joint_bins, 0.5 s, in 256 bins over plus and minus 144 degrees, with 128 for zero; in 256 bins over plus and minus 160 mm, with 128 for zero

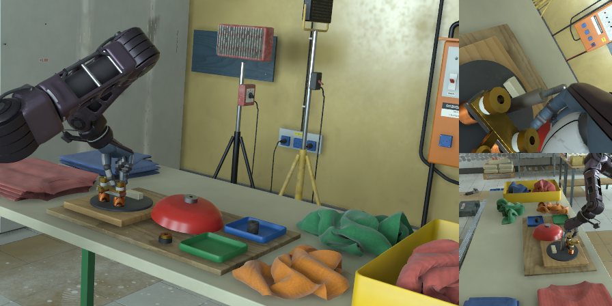R joints 121 13 -132 113 68 -66 100, 499 -51 102, 0 -26 -96, 100 -2 0, 17, tips 13 19 104, 13 60 105, 6 38 53, -8 35 47, -18 35 42. Torso joints 565. Base. Camera -644 -1062 505, 84 51 -20, 53 -84 7

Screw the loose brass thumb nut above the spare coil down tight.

124 145 131 130 124 154 78 57 128 128 128 128 128 128 128 128 133 128 128 133 129 127 131 128 128 128 128
